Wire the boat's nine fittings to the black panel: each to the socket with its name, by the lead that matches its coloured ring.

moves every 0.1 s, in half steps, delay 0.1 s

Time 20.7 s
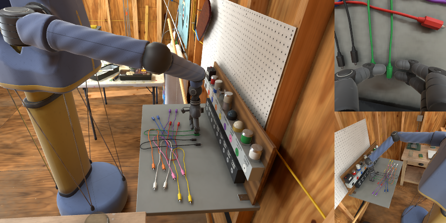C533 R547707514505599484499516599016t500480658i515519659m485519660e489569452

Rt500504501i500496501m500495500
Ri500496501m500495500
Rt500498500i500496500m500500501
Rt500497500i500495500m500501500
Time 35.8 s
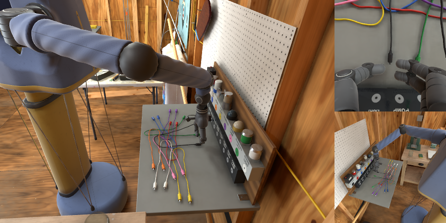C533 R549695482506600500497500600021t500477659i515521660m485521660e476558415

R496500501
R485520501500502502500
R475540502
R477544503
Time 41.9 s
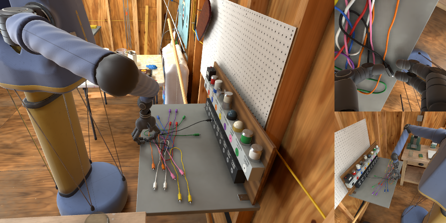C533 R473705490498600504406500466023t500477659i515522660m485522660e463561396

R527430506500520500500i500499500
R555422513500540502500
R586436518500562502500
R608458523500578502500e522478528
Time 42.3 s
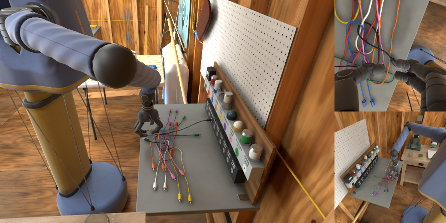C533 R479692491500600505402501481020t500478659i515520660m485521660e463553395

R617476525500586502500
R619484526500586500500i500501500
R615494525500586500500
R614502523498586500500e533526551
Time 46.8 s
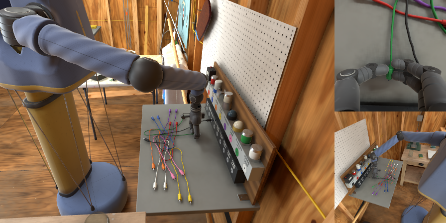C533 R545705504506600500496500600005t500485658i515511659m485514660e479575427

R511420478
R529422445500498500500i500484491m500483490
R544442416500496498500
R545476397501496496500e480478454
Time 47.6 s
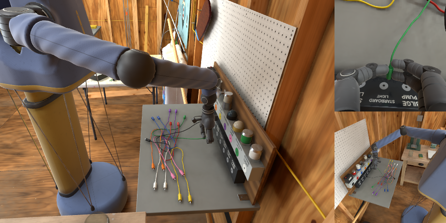C533 R558693476509600501492500600004t500485658i515511659m485514660e474563412

R533514498
R522502503
hold
hold
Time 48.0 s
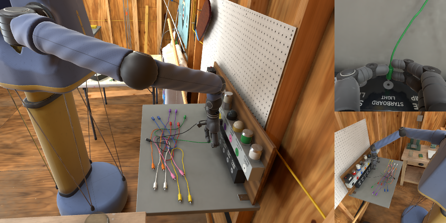C533 R563696474509600501492500600004t500485658i515511659m485514660e475566416

hold
R508498502500494498500
R520498503500490498500
R522498501
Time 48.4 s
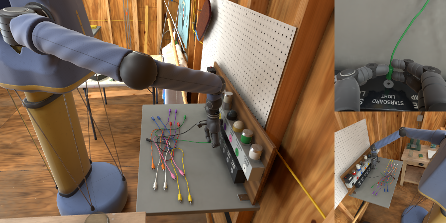C533 R564696474510600501490500599004t500485658i515511659m485514660e475566416

R520496503
R520496503
R526494502
R522496503
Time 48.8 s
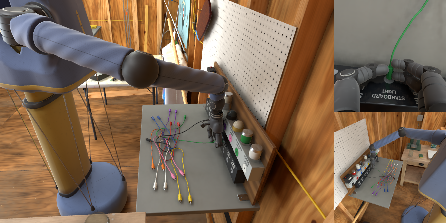C533 R568696474510600501488500599004t500485658i515511660m485514660e477566419

hold
R514496501
hold
R512496501m500483491
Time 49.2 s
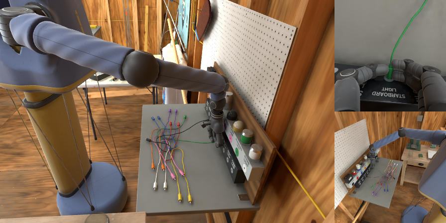C533 R569696474510600501488500599004t500485658i515511659m485514660e477566420

R506496501t500513492i500490494m500488494
R501496502t500502498i500501498m500498498
R501496502500500502500t500494501i500508501m500505500
R501496502t500493501i500509501m500507500
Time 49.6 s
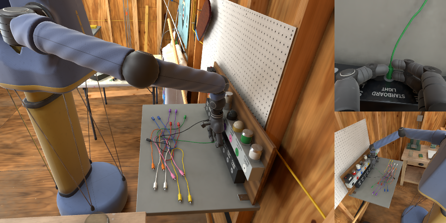C533 R569696474510599501488500599006t500484658i515512659m485514660e477566419

R500496502t500493501i500509501m500507500
Rt500496501i500504501
Rt500499500i500501500m500504500
R496492501t500501500m500501501
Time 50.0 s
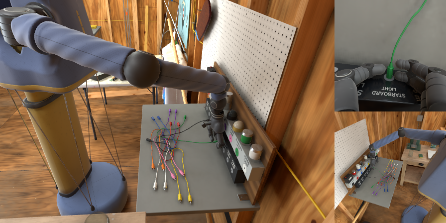C533 R569696474509600501488500599021t500477659i515521660m485521660e477566419

R491474502m500499501
R484456507500496500500m500498500e498472489
R463448528498480500500
R438452555498462500500
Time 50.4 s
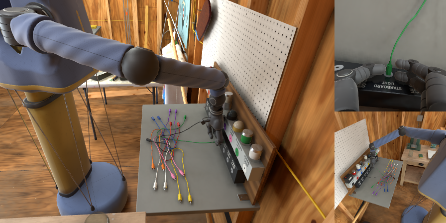C533 R566690475510600501485500599020t500478658i515520660m485521660e476562417

R421464576498450501500
R412478586498440501500e506470508
R411490592496436501500
R410498594496436501500t500499500i500501500m500501500
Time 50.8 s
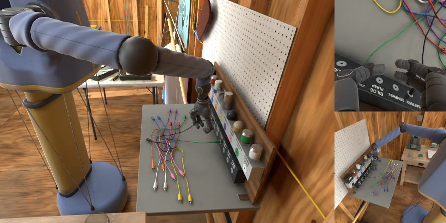C533 R549683491509600503447502585019t500478658i515520660m485521660e476554415

R408508593498434501500
R409512592498434501500e520494538
R409518590498436500500e522498544
R412522588498438500500
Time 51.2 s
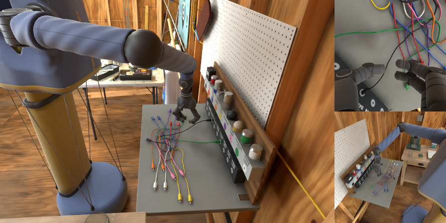C533 R529686511507600504413505549021t500478658i515521660m485521660e479551422

R417526581498442500500
R427528575498448500500
R444522557500460500500e515510541
R462516538500472500500
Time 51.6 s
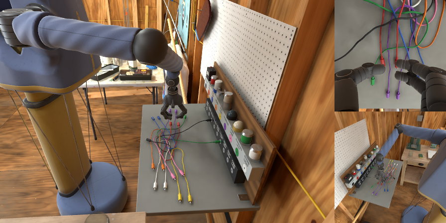C533 R513692528506600505401506509021t500478658i515521660m485521660e484552432

R481506518500486500500
R492502506
hold
hold
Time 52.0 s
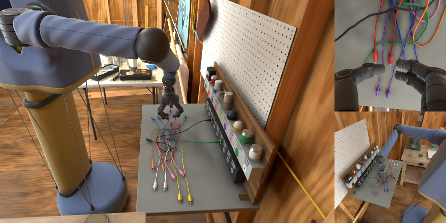C533 R509694531506600505400506500021t500478658i515521660m485521660e486553436

R499520496500502498500
R499542487499504496500
R499546487
R500536492499504498500
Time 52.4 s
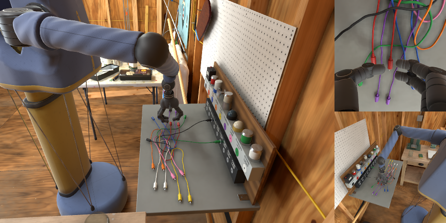C533 R509700529507600505400507501021t500478658i515521660m485521660e485556436

R499530498
R498524501
R499512504
hold
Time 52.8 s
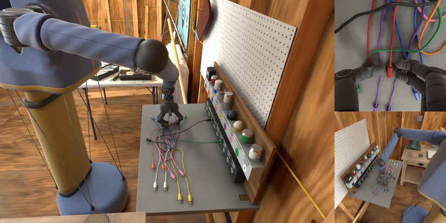C533 R509706528508600504400508503021t500478658i515521660m485521660e485562436

hold
hold
R498500500t500505500i500495500m500495500
R499500498
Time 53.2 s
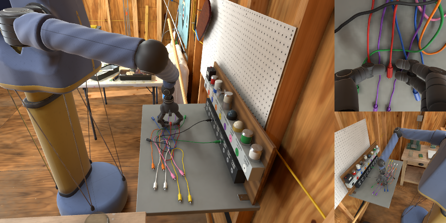C533 R509706528508600504400508503021t500478658i515521660m485521660e485562436

Ri500495500m500495500
Rt500503500i500495500m500495500
Rt500503500i500495500m500495500
Rt500503500i500495500m500495500
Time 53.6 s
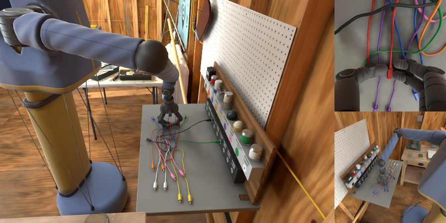C533 R509707528508600504400508503010t500483659i515516660m485515660e485562436

Rt500499500i500495500m500501500
Ri500495500m500501500
Ri500495500
Ri500495500
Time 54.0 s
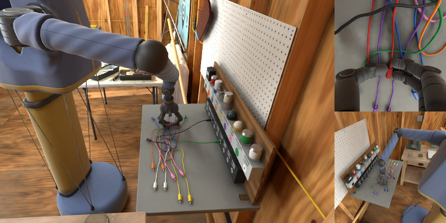C533 R509707528508600504400508503008t500483659i515511660m485515660e485562436

Ri500494500
Ri500494500
Rt500502500i500499499m500499500
Rt500505498i500498497m500497498
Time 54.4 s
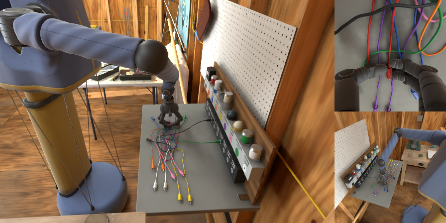C533 R509706528508600504400508503006t500482659i515506661m485515660e485562436

Ri500498497
Rm500496498
Rt500504498i500496498
Rt500505498
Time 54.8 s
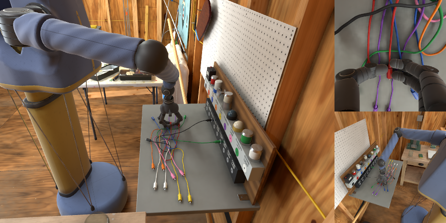C533 R509707528508600504400508503005t500483658i515508660m485514660e485562436

Ri500495497m500495498
Rt500506497
Ri500494497
R498498501t500507497m500494498
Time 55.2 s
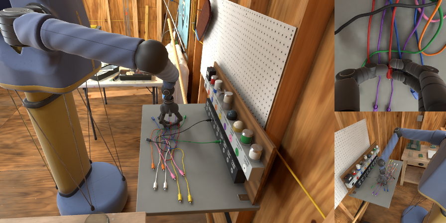C533 R509707528508600504400508503005t500483659i515508661m485514660e485562436

R498484501
R500466502t500508496i500493496m500494497e501472496
R511442507501506504500t500509495i500492495m500493496
R523422514502516511500
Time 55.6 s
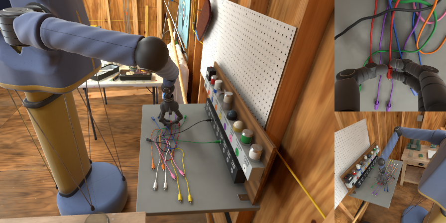C533 R510702528508600504400508503005t500484659i515508661m485514661e485559435

R553428529502540511500i500491495m500492496
R588446545501566506500t500510495
R606462556501580504500t500510494i500490494m500491495e520514564
R612470557501586502500t500511494e519522568
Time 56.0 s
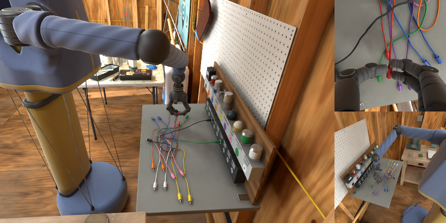C533 R524688535504600504408502540004t500484659i515508661m485514660e486554439

R606476558502586500500i500489494m500490495e519528576
R597484558500584498500t500512493
R578498561500584498500
R550524565500584498500t500513492i500488493m500489494
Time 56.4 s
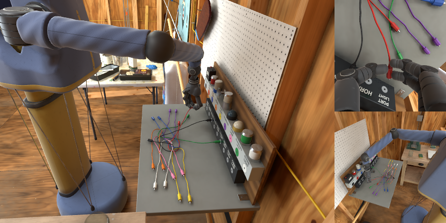C533 R547684547505600503451500587004t500484659i515508661m485514660e490559456

R533540559501570496500
R523548549499552496500
R526538531499532498500t500515492i500487492m500488494
R533520516500514498500
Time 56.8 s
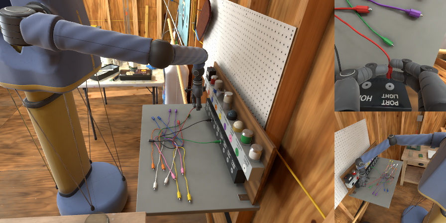C533 R555693558506600500497500600004t500484659i515508661m485514660e491571473

R526508504t500516490i500486491m500487493
Rt500516490m500486493
hold
hold
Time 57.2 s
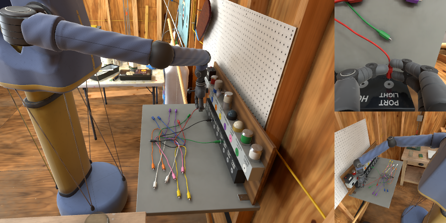C533 R559695559507600500500500600004t500484659i515508662m485514661e491574478

R500496502499500498500
hold
R501498502
R510496500500494500500
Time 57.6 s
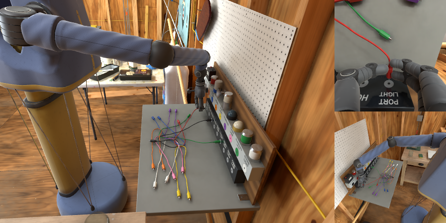C533 R559695559508600500500500600004t500484659i515508662m485514661e491574478

R516496500500492500500
R520496501i500485491m500486492e503494523
R520496503500498500500i500486491
R522496503i500485491
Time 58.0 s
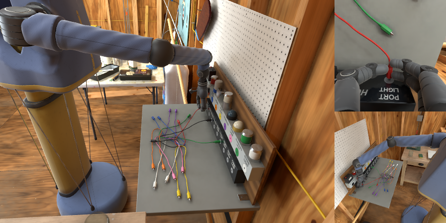C533 R563694559507600500496500600004t500484660i515507662m485513661e491573481

R522496501t500519488i500484489m500485491
R518496500t500521486i500482488m500483490
R512498501t500522485i500481487m500482489
hold
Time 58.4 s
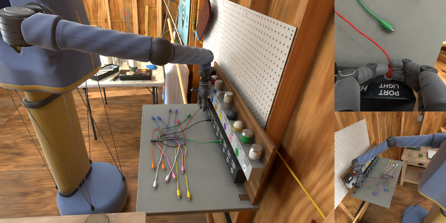C533 R565694559507600500496500600004t500484660i515508662m485513661e491573483

hold
R506498501t500521486i500482488m500483490
R500498500t500513491i500491492m500490493
Rt500501497i500504496m500500497
Rt500494500i500512498m500506499
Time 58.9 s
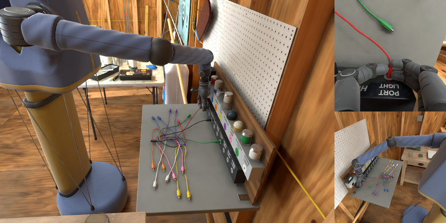C533 R565694559507600500496500600004t500484660i515508662m485513661e492573483

R500496502t500493500i500513499m500507500
Rt500493501i500511501m500508501
R496496501t500498500i500504501m500506501
R496492499m500504500
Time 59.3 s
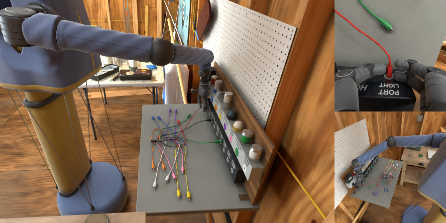C533 R565694559507600500496500600019t500478659i515520660m485519660e492572483

R492474500m500501500
R483456494500502500500m500499500
R465446465500510500500m500498500
R446448434498520501500t500499500i500501500m500499500
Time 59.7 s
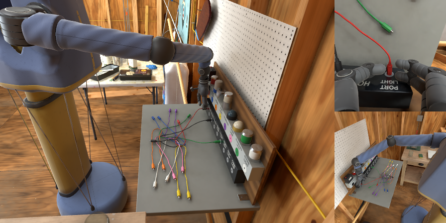C533 R564689559508600500496500600021t500478659i515520660m485522660e492570479

R440466404498528501500e495462400
R440486387497532503500e486462392
R446498379497534503500e483472397
R450508379497534503500e479472405
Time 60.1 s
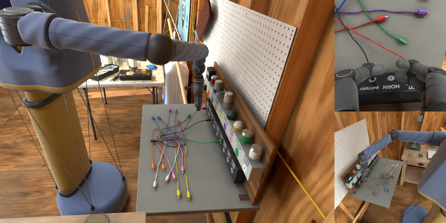C533 R552682540508600497516502599021t500477659i515521660m485521660e490562456

R453510378497534503500e475482406
R453512378497534503500e468502402
R455510378499534504500e462512401
R455508378499534504500e459508404
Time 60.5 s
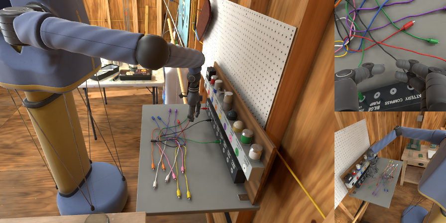C533 R541684512506600494540504591021t500477659i515521660m485521660e484558433

R455510378497532503500
R454510380497532503500e453504413
R456510381497534503500e456478424
R456510381497534503500e455476428
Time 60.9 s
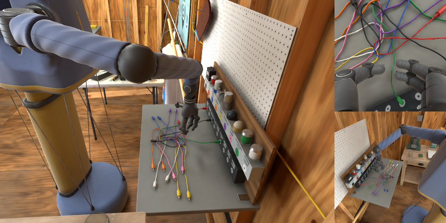C533 R531687485502600492562505578021t500477659i515521660m485521660e473559411

R456508381497532503500e445492421
R454510380499532504500e439506420
R455508376499532504500e431506418
R455510378499532504500e433512427
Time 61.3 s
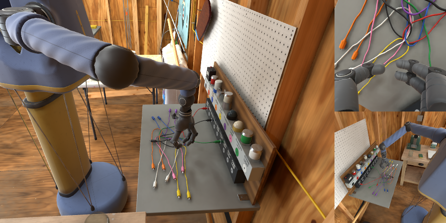C533 R521689458498600491580507560021t500477659i515521660m485521660e461555393

R459506386497532503500e435506435
R460508398497528503500e441506445
R469506423500522502500e454504458
R481502450500514502500e469506474
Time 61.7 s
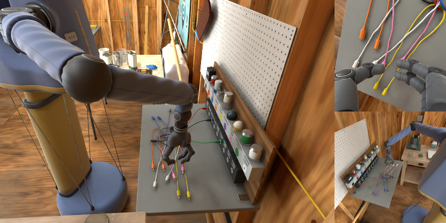C533 R512692432493599491591510540021t500477659i515521660m485521660e446556378

R491498475498506501500
hold
hold
hold
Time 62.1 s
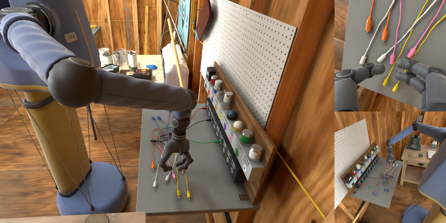C533 R509693425492599492594510533021t500477659i515521660m485521660e442556374

R509498512501514496500
R523500526501528494500
R536502539502542490500
R546504548503550488500
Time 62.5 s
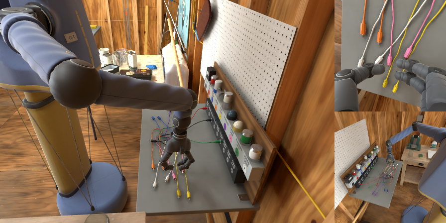C533 R512693428493600493597508523021t500477659i515521660m485521660e442558375

R539504542500544490500e520518519
R528500529500532492500
R513496515499516494500
hold
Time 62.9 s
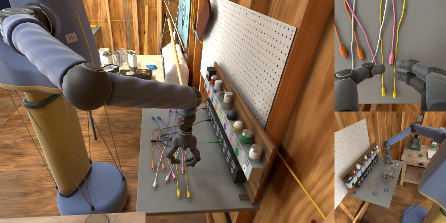C533 R520694436498600495600501492021t500477659i515521660m485521660e447562379

hold
hold
R499520512500498498500
R499542520501498494500
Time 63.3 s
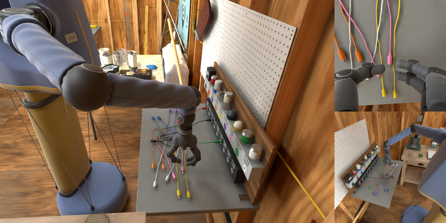C533 R521694436500600495599500490021t500477659i515521660m485521660e446562379

R498544518
R498532510499500496500
R499528506
R497524503
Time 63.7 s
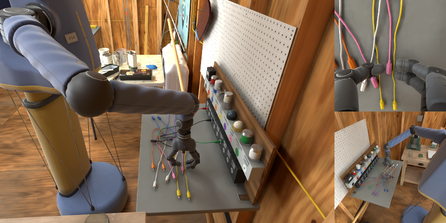C533 R521703439503600495600497491021t500477659i515521660m485521660e447568380

R500512502
hold
hold
R497496503t500505500i500495500m500496500
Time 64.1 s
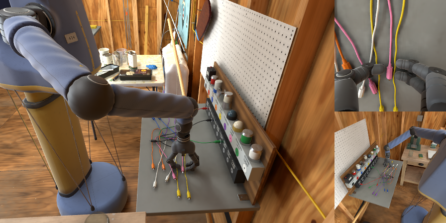C533 R521707439503600495600496491022t500477659i515521660m485521660e447570381

Rm500495500
R499498504t500505500i500495500m500495500
R499498504t500504500i500495500m500495500
Ri500495500m500495500
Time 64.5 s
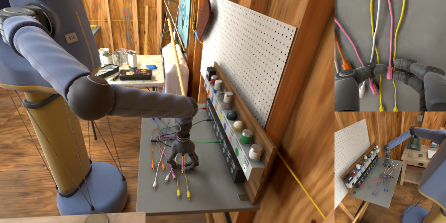C533 R521707439503600495600496491012t500482659i515517660m485517660e447571381

Rt500503500i500495500m500495500
Rt500498500i500495500m500501500
Ri500494499
Rt500498499i500494499m500501499
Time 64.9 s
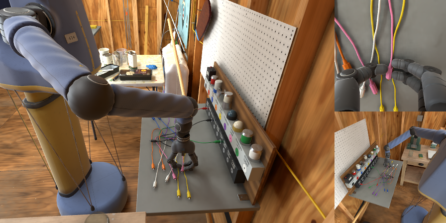C533 R521707439503600495600496491008t500483659i515511661m485514661e447570381

Ri500494500
Ri500495500
Rt500501500i500499500
Rt500505498i500498498m500497499
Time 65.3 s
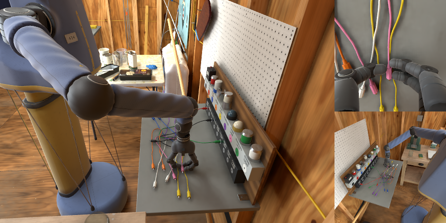C533 R521707439503600495599496491008t500481659i515507661m485515660e447570381

hold
hold
hold
hold
hold
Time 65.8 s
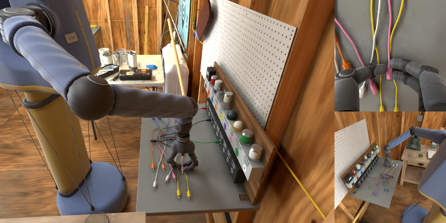C533 R521707439503600495599496491006t500483658i515507660m485514660e447571381

R500480502e500488498
R500460502500498500500e501476496
R508438500501492502500e503466497
R519428496501482504500e510458502
